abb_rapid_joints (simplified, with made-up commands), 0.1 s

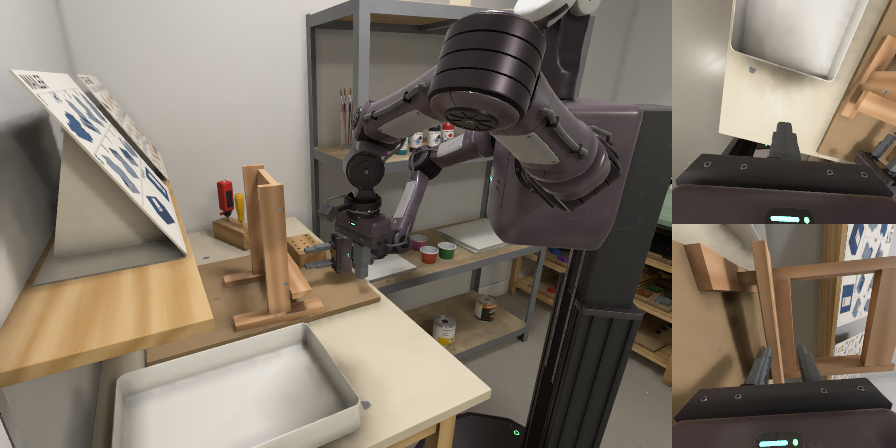R joints 62 38 -122 90 56 -13 -22, 582 -50 108, 83 56 0, 1 0 100, 36. L joints 133 47 -127 125 -71 20 33, 397 200 218, 0 -1 -100, 77 -64 0, 0. Torso joints 739. Base. Camera 294 861 574, 21 -91 -36, -97 -22 -1
T_ROB_R: MoveAbsJ [62.1,38.5,-122.4,90.5,55.8,-13.3,-22.4], v10, fine, tool0;
T_ROB_R: g_MoveTo 36.4;
T_ROB_L: MoveAbsJ [132.5,47.2,-126.8,125.2,-71.0,20.5,32.7], v10, fine, tool0;
T_ROB_L: g_MoveTo 0.0;
Set_torso [739.5];
Set_base [0.0,0.0,0.0];

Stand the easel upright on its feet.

T_ROB_R: MoveAbsJ [63.2,40.2,-122.5,93.2,55.5,-13.4,-23.3], v150, fine, tool0;
T_ROB_L: MoveAbsJ [132.5,47.2,-126.8,125.2,-70.9,20.5,32.7], v10, fine, tool0;
T_ROB_L: g_MoveTo 0.3;
